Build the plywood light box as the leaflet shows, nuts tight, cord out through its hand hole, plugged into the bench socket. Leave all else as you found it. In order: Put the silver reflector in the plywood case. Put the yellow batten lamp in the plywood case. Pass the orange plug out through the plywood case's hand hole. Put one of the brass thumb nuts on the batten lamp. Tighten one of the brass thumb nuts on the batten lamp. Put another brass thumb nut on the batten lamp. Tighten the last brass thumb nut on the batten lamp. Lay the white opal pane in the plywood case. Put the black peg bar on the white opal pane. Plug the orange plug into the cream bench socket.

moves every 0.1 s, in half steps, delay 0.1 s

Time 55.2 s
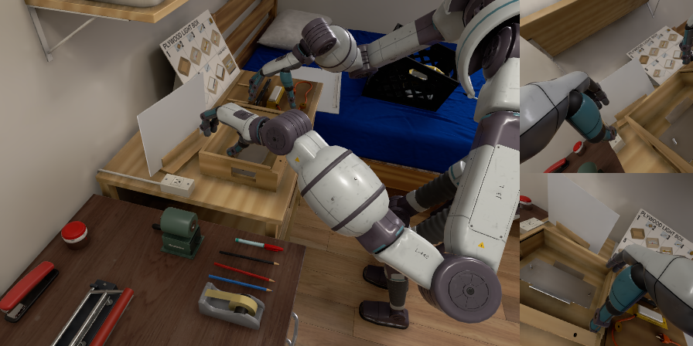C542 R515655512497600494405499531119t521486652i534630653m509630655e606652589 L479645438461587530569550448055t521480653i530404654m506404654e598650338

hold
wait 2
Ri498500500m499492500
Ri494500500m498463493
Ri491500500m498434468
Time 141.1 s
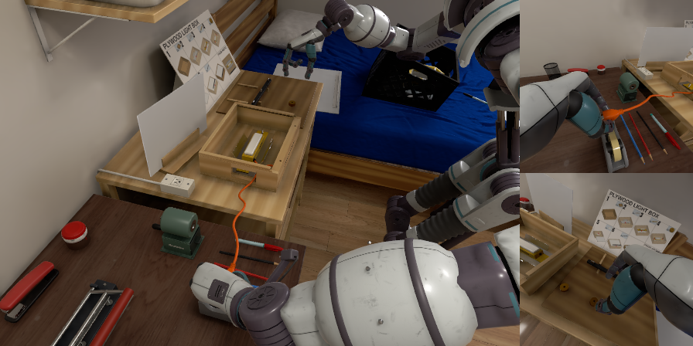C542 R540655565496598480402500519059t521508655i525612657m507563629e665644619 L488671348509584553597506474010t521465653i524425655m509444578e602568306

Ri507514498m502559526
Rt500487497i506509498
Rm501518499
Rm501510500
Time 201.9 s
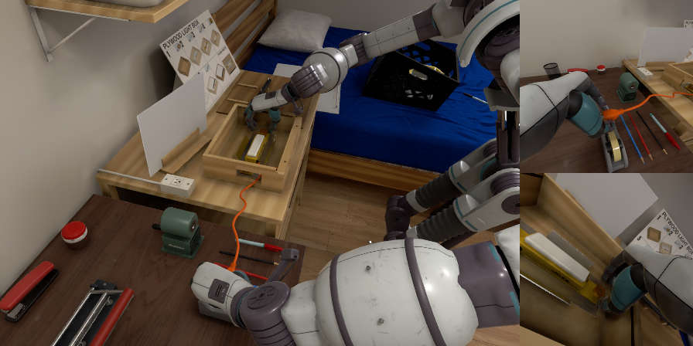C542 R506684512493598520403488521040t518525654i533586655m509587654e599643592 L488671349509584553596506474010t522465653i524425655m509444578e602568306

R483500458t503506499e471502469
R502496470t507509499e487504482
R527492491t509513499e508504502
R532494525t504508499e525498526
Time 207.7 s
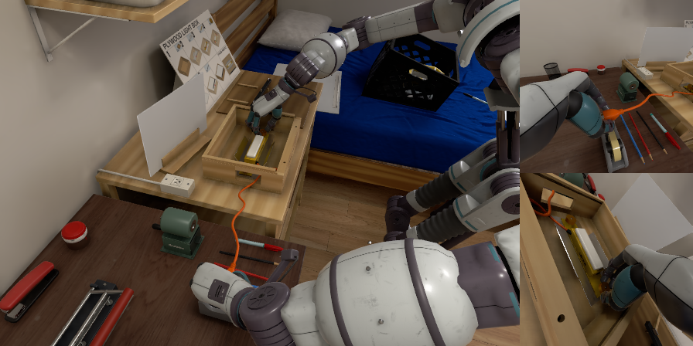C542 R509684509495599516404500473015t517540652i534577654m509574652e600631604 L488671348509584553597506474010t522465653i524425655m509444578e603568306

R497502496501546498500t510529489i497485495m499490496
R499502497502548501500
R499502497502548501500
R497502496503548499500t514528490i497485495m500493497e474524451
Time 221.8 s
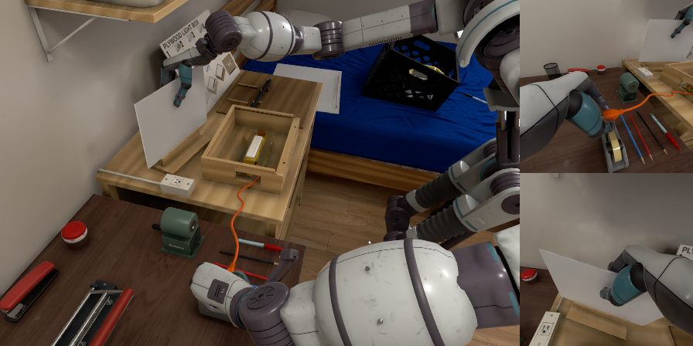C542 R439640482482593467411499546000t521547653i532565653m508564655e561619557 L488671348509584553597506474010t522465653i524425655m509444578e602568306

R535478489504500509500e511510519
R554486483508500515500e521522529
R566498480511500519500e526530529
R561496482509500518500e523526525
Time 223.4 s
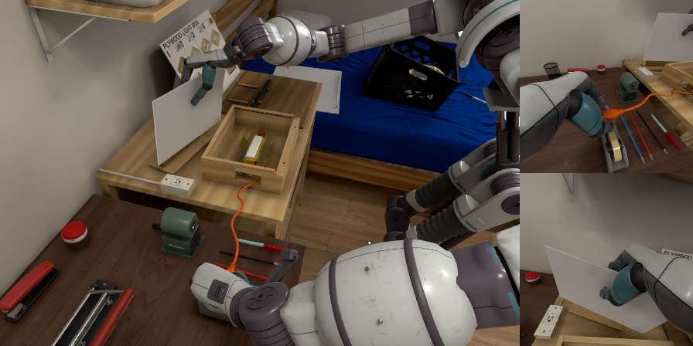C542 R455637477466591475413479544000t522547653i532566654m512564655e568626565 L488671348509584553597506474010t522465653i524425655m509444578e603568306

R556490493515490532500
R556490493513490531500i499488495m495483490e532520539
R555492490513490531500e530518538
R556494488513490531500e532522534
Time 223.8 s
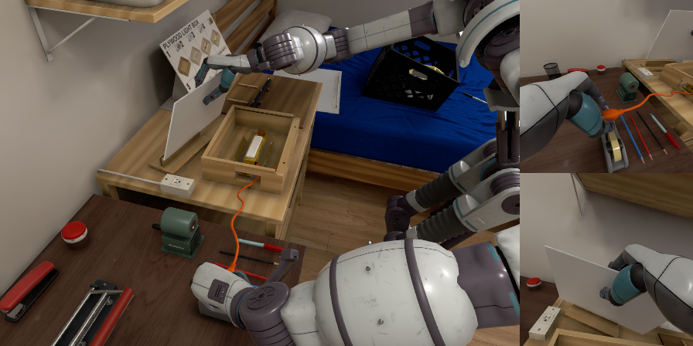C542 R466634476446582482418454534000t522547653i534566654m510564655e575631573 L488671348509584553597506474010t522465653i524425655m509444578e603568306

R571496485512492533500e536528530
R591494481511492535500e541532530
R600500480510492532500e544536527
R599502481510492532500e544536525
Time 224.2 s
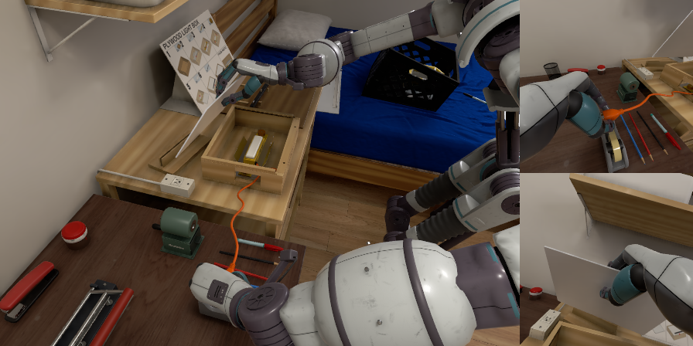C542 R483633472429568484430433524000t522547653i534566654m510564655e583638579 L488671348509584553597506474010t522465653i524425655m509444578e602568306

R599504483510492532500e544534523
R598512485511492531500e547534522
R598514489510494528500e548532520
R601516491508496524500e547532517
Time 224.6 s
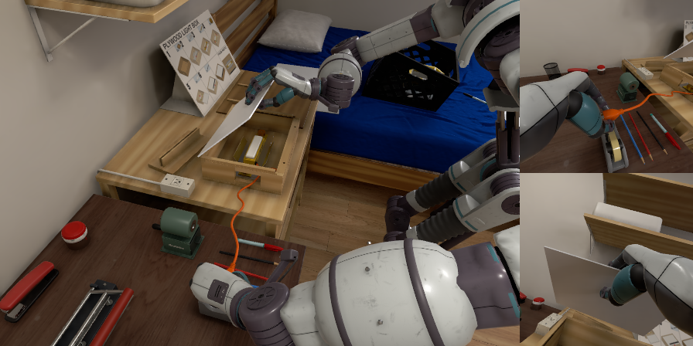C542 R504634469416552485446417515000t522547653i534566654m510564655e593645584 L488671348509584553597506474010t522465653i524425655m509444578e603568306

R604522495507496522500e549532518
R600524497508496520500e551530519
R599526499508496520500e552528518
R602526498507496522500e552526518
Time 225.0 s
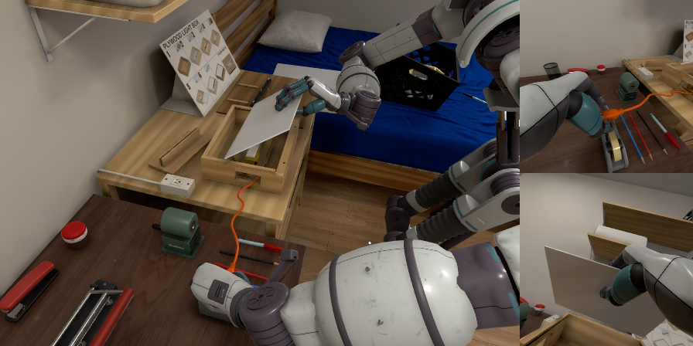C542 R526638468409539484459409509000t522547653i534566654m510564655e604651588 L488671348509584553597506474010t522465653i524425655m509444578e602568306

R602528498507496522500e551524515
R600526497507496522500e549522514
R599526499510496521500e547520513
R599526499510496521500e547520513
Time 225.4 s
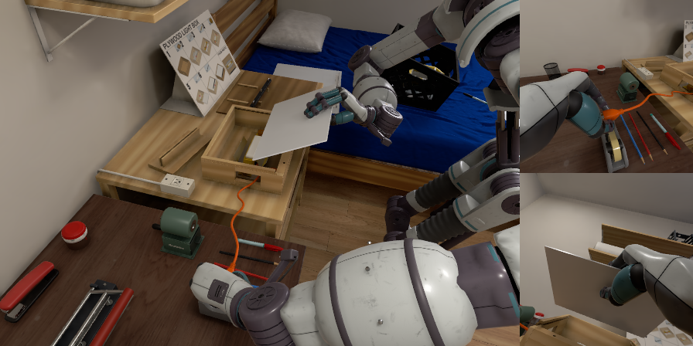C542 R548642467405526483473404502000t522547653i534566654m510564655e615656592 L488671348509584553597506474010t522465653i524425655m509444578e602568306

R599528499507496522500e546518510
R593526498505498521500e541514508
R557516498504498513500e523508503
R519508498
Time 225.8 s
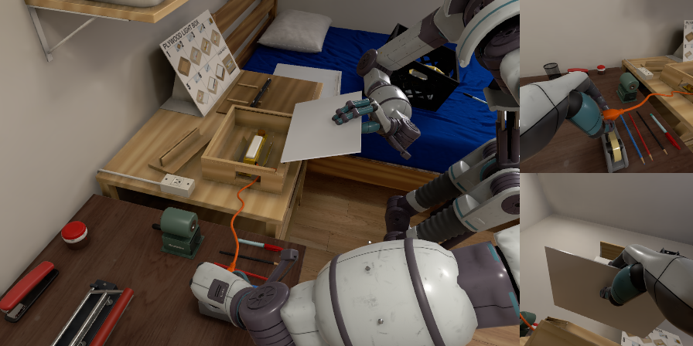C542 R566646467403514482486401498000t522547653i534566654m510564655e623659593 L488671348509584553596506474010t522465653i524425655m509444578e602568306

hold
hold
Rt501531487i497488495m497482489
hold
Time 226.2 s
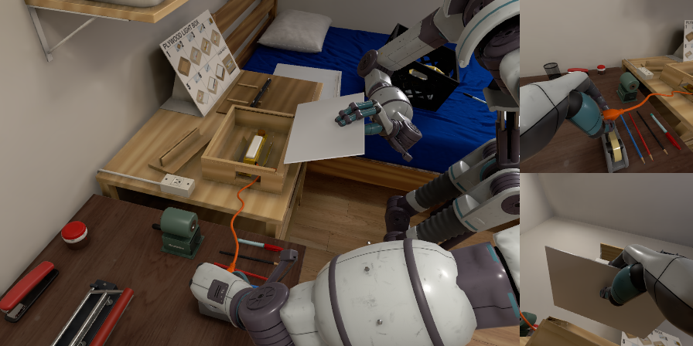C542 R566647467403514482486401498000t522547653i534566654m510564655e623659593 L488671348509584553597506474010t522465653i524425655m509444578e602568306

R501498503
R501496503
hold
hold
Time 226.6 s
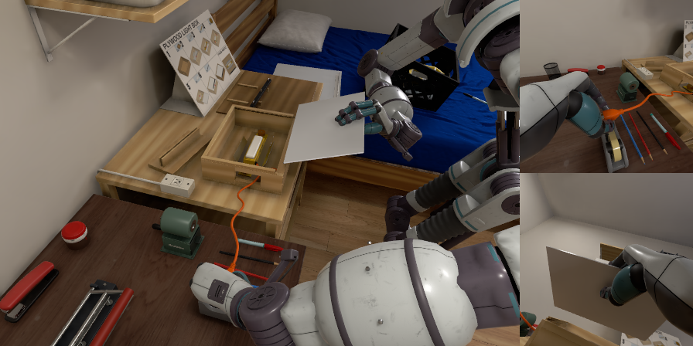C542 R566646467403514482486401498000t522547653i534567654m508564655e623659594 L488671348509584553597506474010t522465653i524425655m509444578e602568306

hold
R503522499502502510500
R505542498503502520500
R506554496503502524500e497510485
R506552496503502524500e491510482
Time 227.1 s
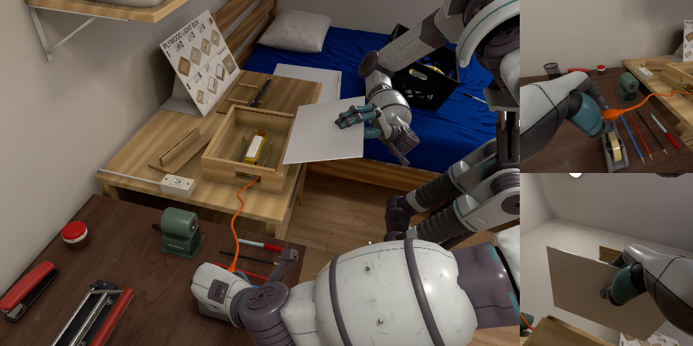C542 R567652467402506483495400496000t522547653i534567654m508564655e624661592 L488671348509584553597506474010t522465653i524425655m509444578e602568306

R505552496504502522500e495514479
R505552496502502521500e496516478
R504550497502502521500e495514475
R504548497502502521500t500530487e495514475
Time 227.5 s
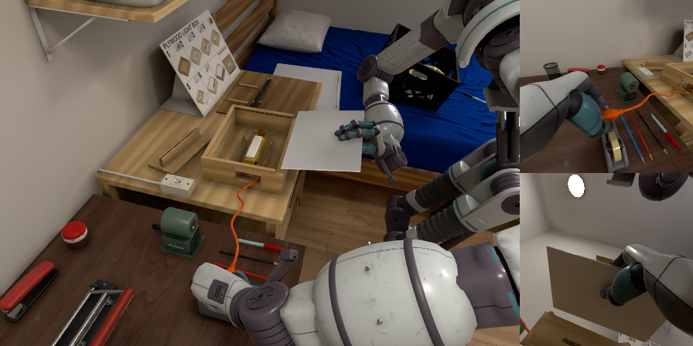C542 R568662467402489484512401494000t522547653i534567654m508564655e623664587 L488671348509584553597506474010t522465653i524425655m509444578e603568306

R501540498502502514500e497512480
R500530500501502507500e500510487
R500522500e500506491
R500518500
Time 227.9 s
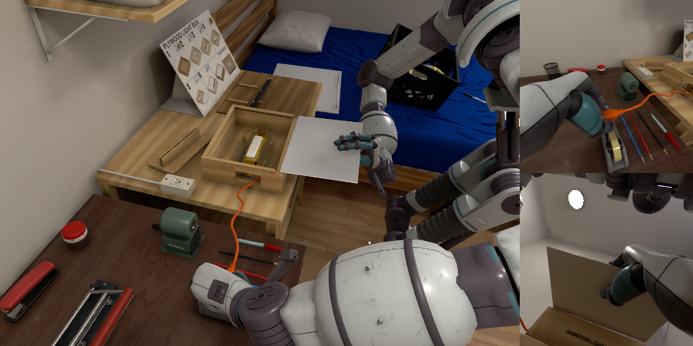C542 R568670467403480485521402493000t522547653i534567654m508564655e622666584 L488671348509584553597506474010t522465653i524425655m509444578e602568306

R500510500
hold
hold
R500500500
hold
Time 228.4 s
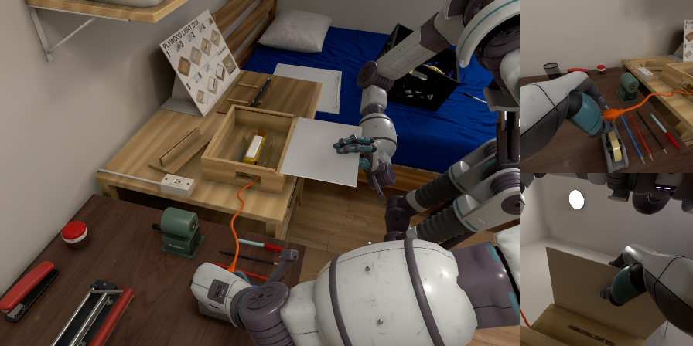C542 R568672467403481485521402493000t522547653i534567654m508564655e623666583 L488671348509584553597506474010t522465653i524425655m509444578e602568306

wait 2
R496498494502502501500
R492498489502506501500
R488500492499506502500
R488500496499504502500
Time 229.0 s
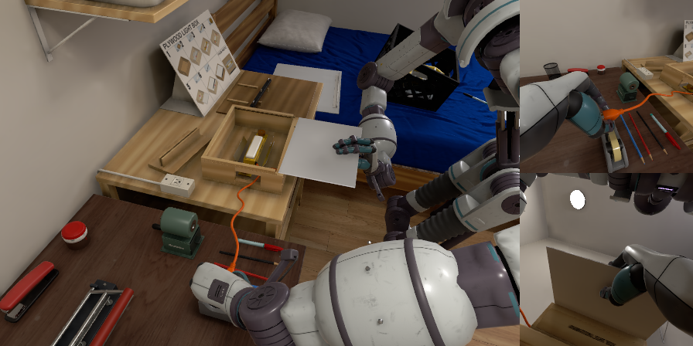C542 R567672465403480488521402492000t522547653i534567654m508564655e622668581 L488671348509584553597506474010t522465653i524425655m509444578e602568306

R486498497502504501500
R487498498
R492500498500502500500
hold
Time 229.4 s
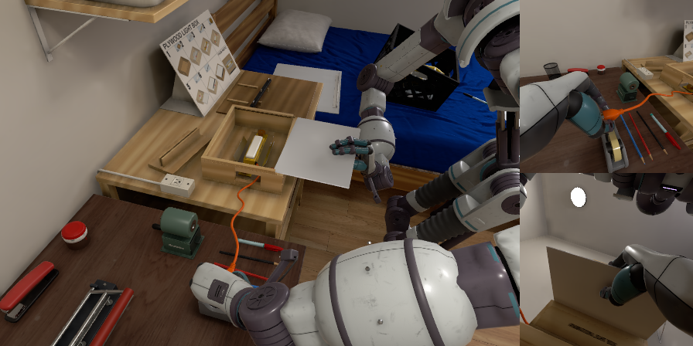C542 R565672465403480490521403491000t522547653i534567654m508564655e622668580 L488671348509584553597506474010t522465653i524425655m509444578e602568306

hold
hold
hold
hold
R496500494
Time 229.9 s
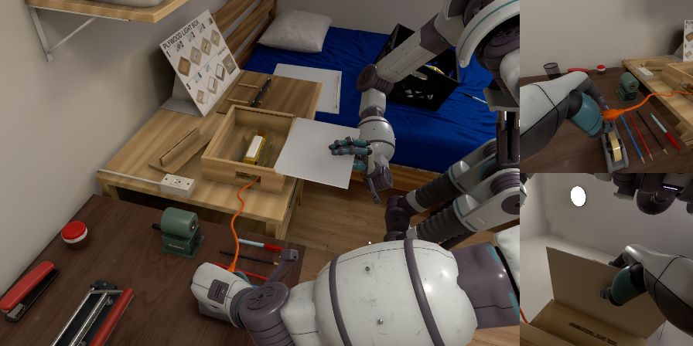C542 R564672465403480490521403491000t522547653i534567654m508564655e622668580 L488671348509584553597506474010t522465653i524425655m509444578e602568306

R492502489499498502500
R488502494499496502500
R485502503500496500500
R484500510500496500500
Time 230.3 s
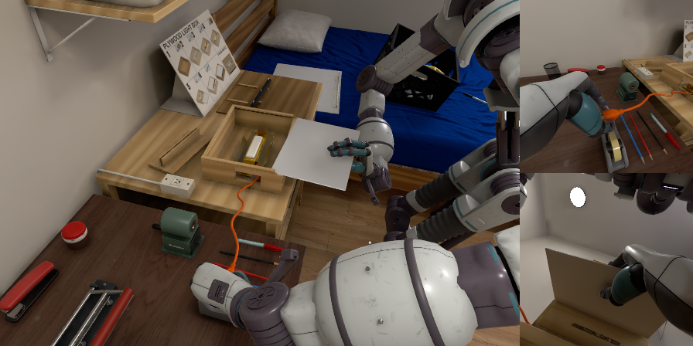C542 R563673464403479489522403492000t521547653i534567654m508564655e620668579 L488671348509584553597506474010t522465653i524425655m509444578e602568306

R486498511500494500500
R486498511500494500500
R486500511
R485500512501496503500
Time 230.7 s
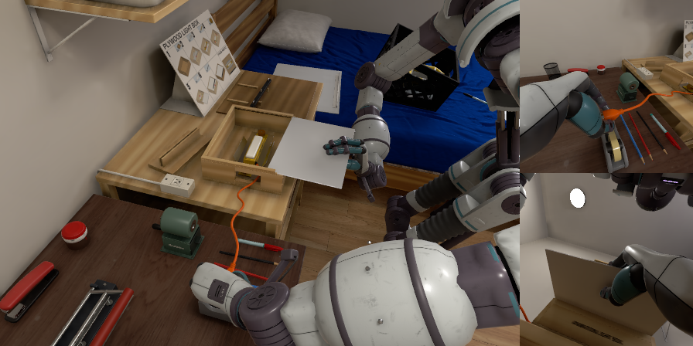C542 R559673466403480485522403493000t521547653i534567654m508564655e619666581 L488671348509584553597506474010t522465653i524425655m509444578e602568306

R486500513
R486500513502496501500e487486512
R487500512500496500500t499529487i497487494m499483489e488486510
R491498509e493492505
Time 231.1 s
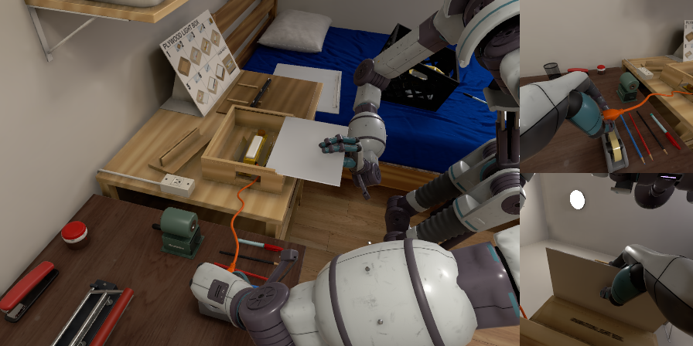C542 R557673468404479483523403492000t521547653i534567654m508564655e617663584 L488671348509584553597506474010t522465653i524425655m509444578e603568306

hold
hold
hold
hold
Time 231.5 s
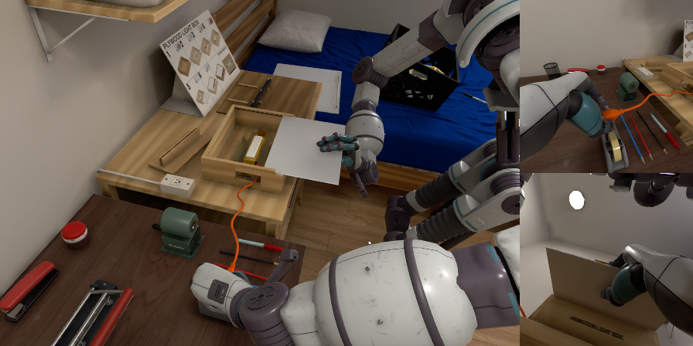C542 R556673469404479482523403493000t521547653i534566654m507563654e617663584 L488671348509584553597506474010t522465653i524425655m509444578e602568306

hold
R484500505
R467500508
R457498509
R457500509
R457500509
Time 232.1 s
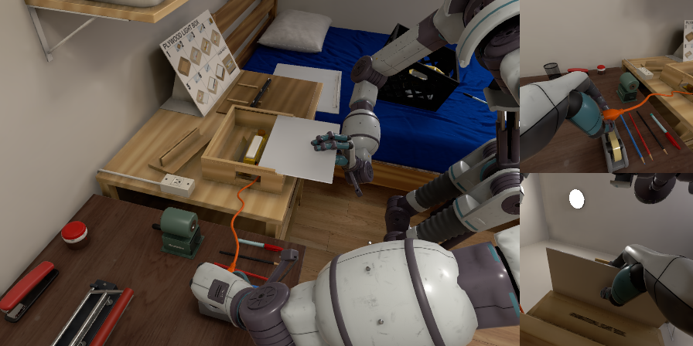C542 R549673471404479482523403493000t521547653i534566654m507563654e614661584 L488671348509584553597506474010t522465653i524425655m509444578e602568306

R459498510e479488498
R459498510
R460500509t500523491i497490496m501486492
R475500505500500500500t500508498i499496499m501495498
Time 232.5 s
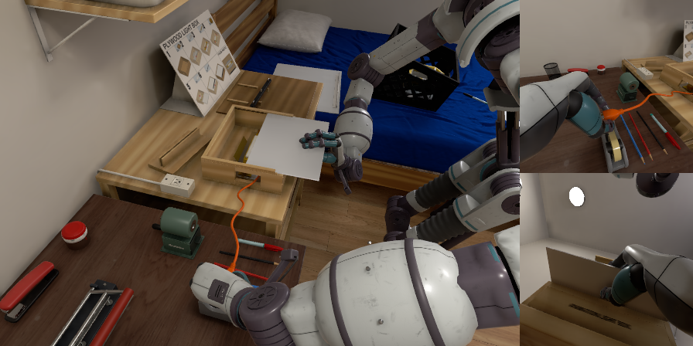C542 R540673473404479482523403493000t521547653i534566654m507563654e610659584 L488671348509584553597506474010t522465653i524425655m509444578e602568306

Rt500499500i501500500m499500500
Ri501501500m495501500
Rt499500499
Rt499500499i499501499m499501499
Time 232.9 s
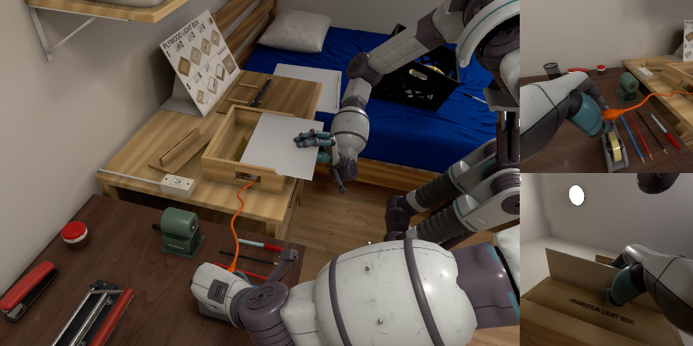C542 R538673473404479482523403493002t521544653i534568654m507565655e610659584 L488671348509584553597506474010t522465653i524425655m509444578e602568306

Rt499498499i499503499m499503499
Rt500494500i500508500m500510500
Rt500490500i500511501m501514500
Rt501489501i500512501m502515501
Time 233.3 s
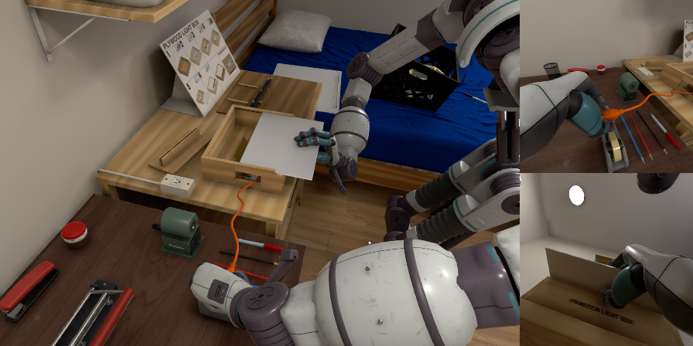C542 R538673473404479482523403493011t521541652i534573654m506571654e610659584 L488671348509584553597506474010t522465653i524425655m509444578e602568306

Rt500487500i500510500m502512500
Rt500488501i500507500
Rt500489501
Rm501501500
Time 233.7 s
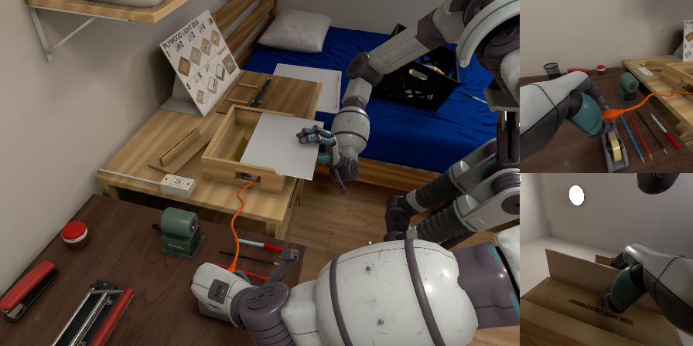C542 R538673473404479482523403493034t522531652i534585654m508585654e610659584 L488671348509584553597506474010t522465653i524425655m509444578e602568306

R500502500t499492501
R525500495500500496500
R553498489499502493500
R571496485500502491500t500503500e529512508
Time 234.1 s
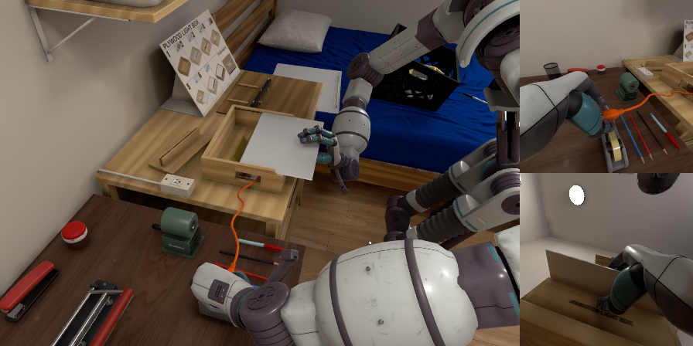C542 R542673473403481482520402493042t521523653i534586654m509585654e613661585 L488671348509584553597506474010t522465653i524425655m509444578e602568306

R574496484500502491500t500507500e528512507
R570496486500500491500
R564494485500500491500
R541482490500502482500t500502500
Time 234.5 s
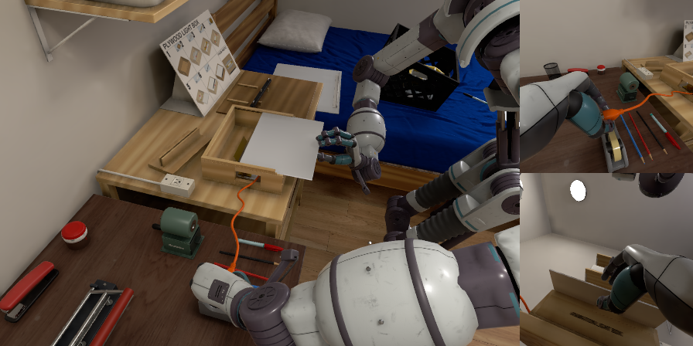C542 R557672469402488483513401493036t521529654i534586654m509585654e620663586 L488671348509584553597506474010t522465653i524425655m509444578e602568306

R520472492500504473500
R506466496500506469500e516496517
R496464498499506466500e511494514
R484472501500506464500e509494514
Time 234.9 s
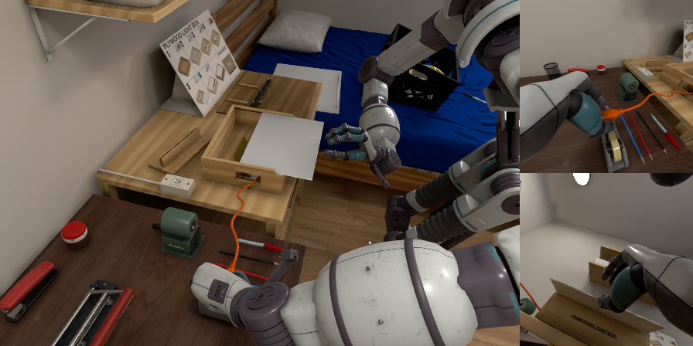C542 R561668468401505487496400493035t522530654i534586654m509585654e624663589 L488671348509584553597506474010t522465653i524425655m509444578e602568306

R473484504500504464500e504494509
R462492508499504466500e496494507
R458496508499506466500e491494504
R456498507500506464500e487494500
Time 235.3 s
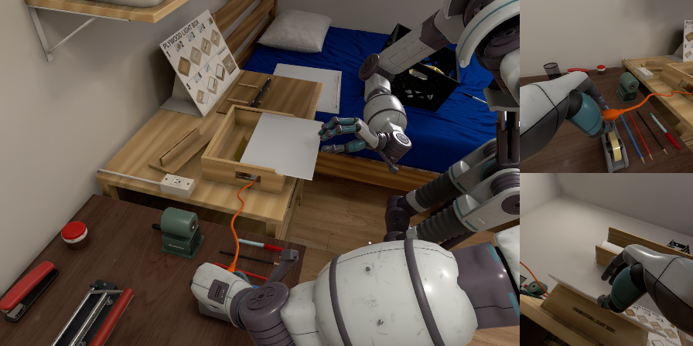C542 R555665469406534491467406494035t522530654i534586654m509585654e624662591 L488671348509584553597506474010t522465653i524425655m509444578e602568306

R456496507500506464500e481492497
R455496508500506464500e477492497
R455496508500506464500e471490494
R455498508500506464500e466488492
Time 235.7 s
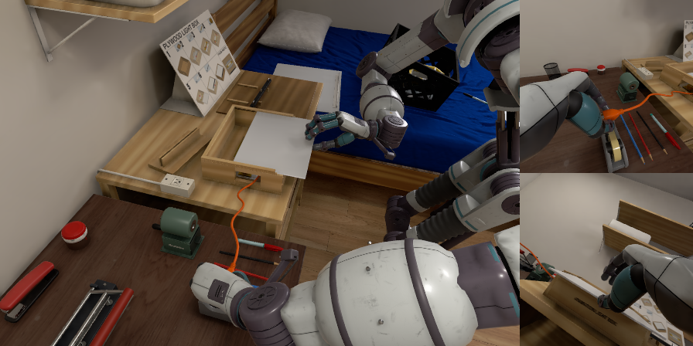C542 R546666471418558495443418496035t522530654i534586654m509585654e619660590 L488671348509584553597506474010t522465653i524425655m509444578e602568306

R456496507499506466500
R459496506501504471500
R462498508501502480500t499500499
R466498509500502491500e479486502
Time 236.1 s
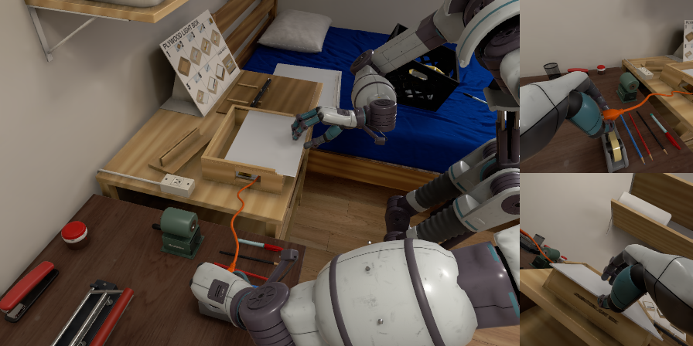C542 R537666472434575498425434497035t522530654i534586654m509585654e613658588 L488671348509584553597506474010t522465653i524425655m509444578e602568306

R469496509e482486504
R477488506500500500500
R485480503t500501500
R486482502
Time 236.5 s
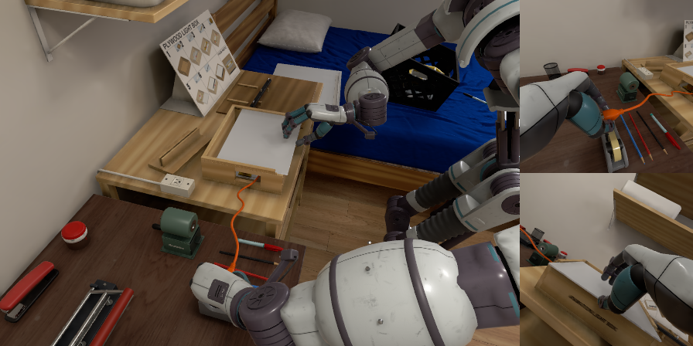C542 R531665474436576498424436498036t521529653i534586654m509585654e610655589 L488671348509584553597506474010t522465653i524425655m509444578e603568306

R483488503
R485502503
R487512503
R487514504e498494504
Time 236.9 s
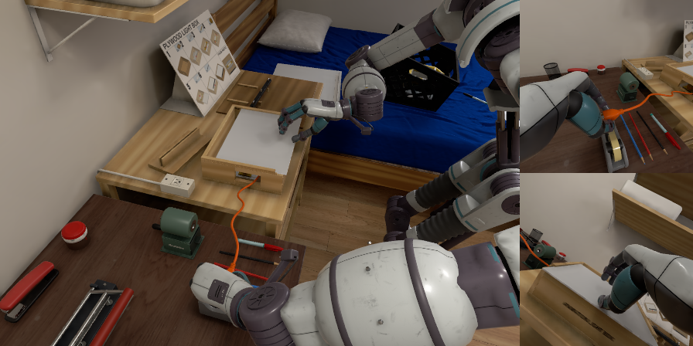C542 R528663475436576498424436498035t521530653i534586654m509585654e609655589 L488671348509584553597506474010t522465653i524425655m509444578e602568306

R484508505
R479506505t500497501
R477504506
R476504508
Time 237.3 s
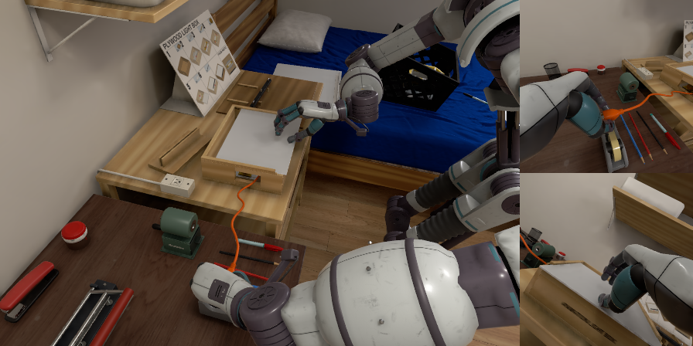C542 R525664475435576498424435498032t522534652i534586654m509585654e608653589 L488671348509584553597506474010t522465653i524425655m509444578e602568306

R478504507t500495501
R487504504t499494501
R493504501
Rt499493501
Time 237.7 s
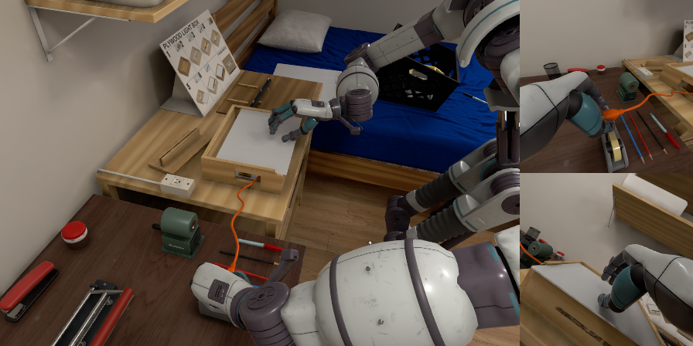C542 R521664476436576498424436498032t522533653i534586654m509585654e607652590 L488671348509584553597506474010t522465653i524425655m509444578e602568306

hold
Rt499493502
hold
Rt499493502
Rt498492501
hold
R502500501t498491501e495496502
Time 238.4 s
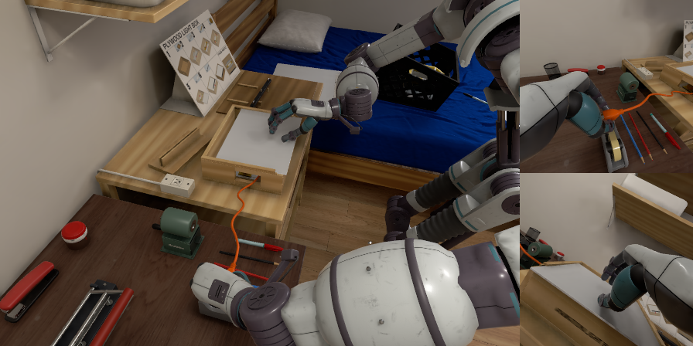C542 R521664476435576498424435498033t522532654i534586654m509585654e607652590 L488671348509584553597506474010t522465653i524425655m509444578e602568306

R507490499e493494501
R523488494e501502498
R541492490e510510494
R550500490t501503499e514516494
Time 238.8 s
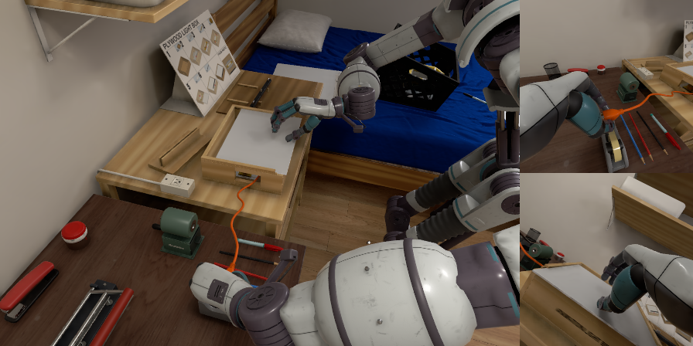C542 R526662475436576498424436498041t520524655i534586654m509585654e607653589 L488671348509584553596506474010t522465653i524425655m509444578e602568306

R547502488t501506499e514516494
R529510492e510512494
R508512497
R492514503
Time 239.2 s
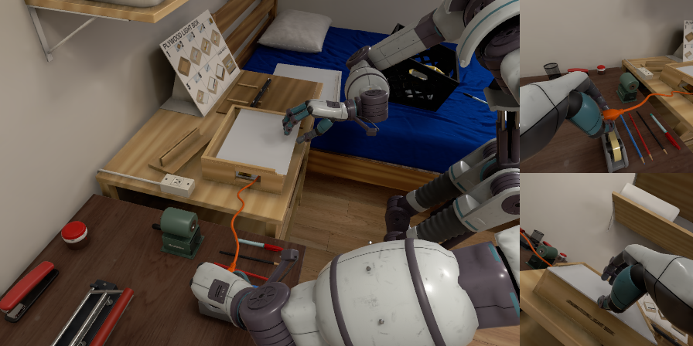C542 R533664474435576498424435498036t521529654i534586654m509585654e610655588 L488671348509584553597506474010t522465653i524425655m509444578e603568306

R481504506
R477500506
R475500505
R477502506t500502499
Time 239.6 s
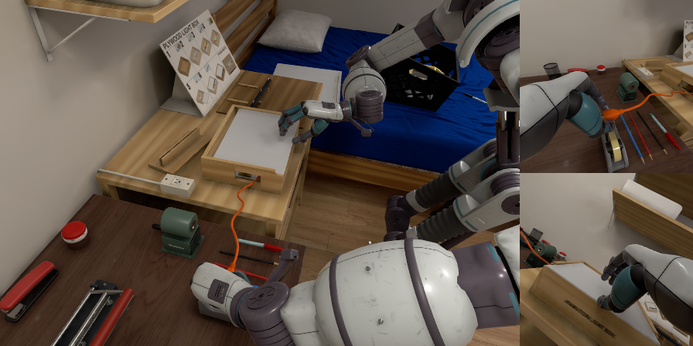C542 R528664475436576498424436498036t521529654i534586654m509585654e609654589 L488671348509584553597506474010t522465653i524425655m509444578e603568306

R479502505e491490504
R482502504
R482502504
R487502503t500502500
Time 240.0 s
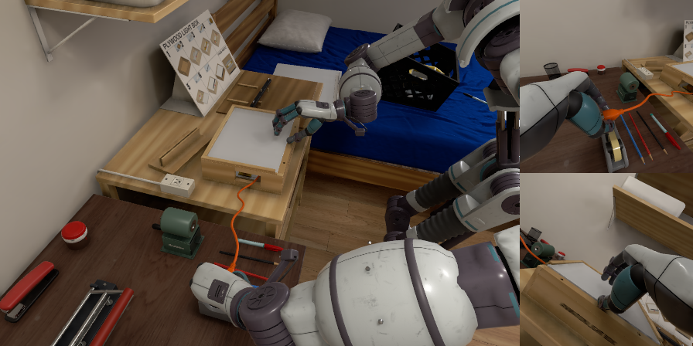C542 R525664476436577498423436498037t522528653i534586654m509585654e607653590 L488671348509584553596506474010t522465653i524425655m509444578e602568306

hold
Rt500505500
Rt500506499
hold
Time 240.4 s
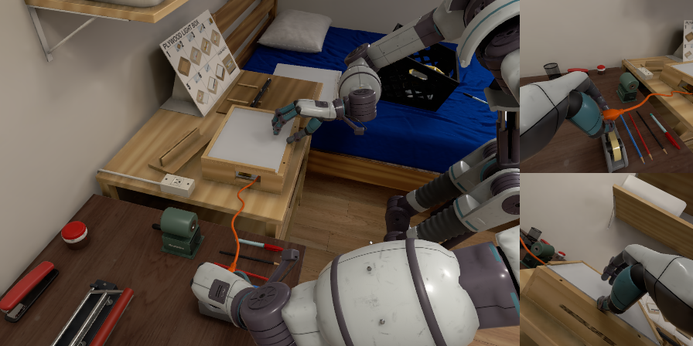C542 R524664476436577498423436498038t522527653i534586654m509585654e607653589 L488671348509584553596506474010t522465653i524425655m509444578e603568306

Rt500507499
Rt500508499
R495500502
R502484501t500509499
R506466505e493490505
R500468531499504497500t499505499e498478521
